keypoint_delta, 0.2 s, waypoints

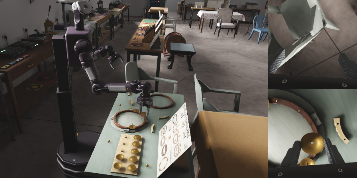R 104 868 1338, 0 100 0, 83 0 -55, 48. L -133 779 2084, 42 88 22, -69 47 -55, 110. Base. Camera 973, 2 45 89, 100 -3 0

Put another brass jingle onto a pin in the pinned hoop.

R502500506508500496493500506 L500500500
